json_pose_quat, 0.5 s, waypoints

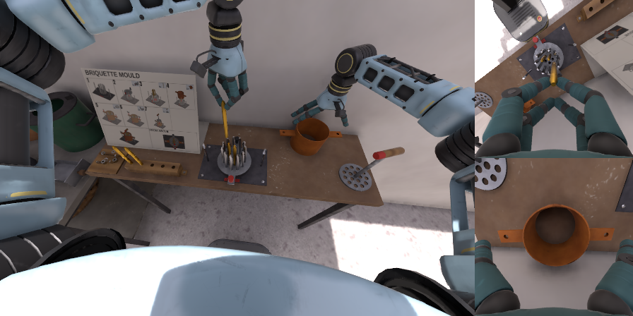R 594 -245 935, 1 0 -100, -7 100 0, 112, tips 19 -91 115, 19 94 113, -19 94 113, -19 -93 114. L 475 73 1097, 0 1 -100, 54 84 0, 6, tips 19 10 130, 19 -11 130, -19 -4 130, -19 7 130. Base. Head 7 57. Camera 124 7 1369, 53 6 -84, 12 -99 0
{"right": {"position": [0.594, -0.245, 0.935], "rotation": [0.003, -0.034, 0.999, 0.001], "gripper": 0.112, "thumb": [0.019, -0.091, 0.115], "index": [0.019, 0.094, 0.113], "middle": [-0.019, 0.094, 0.113], "ring": [-0.019, -0.093, 0.114]}, "left": {"position": [0.475, 0.073, 1.097], "rotation": [0.002, -0.281, -0.960, -0.003], "gripper": 0.006, "thumb": [0.019, 0.010, 0.130], "index": [0.019, -0.011, 0.130], "middle": [-0.019, -0.004, 0.130], "ring": [-0.019, 0.007, 0.130]}, "base": [0.000, 0.000, 0.000], "head": [0.119, 1.002]}

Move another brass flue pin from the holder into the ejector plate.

{"right": {"position": [0.594, -0.244, 0.935], "thumb": [0.019, -0.094, 0.112], "ring": [-0.019, -0.094, 0.113]}, "left": {"position": [0.479, 0.062, 0.993], "rotation": [0.002, -0.260, -0.966, 0.001], "gripper": 0.000, "thumb": [0.019, 0.000, 0.126], "index": [0.019, 0.004, 0.123], "middle": [-0.019, 0.012, 0.122], "ring": [-0.019, -0.009, 0.123]}}
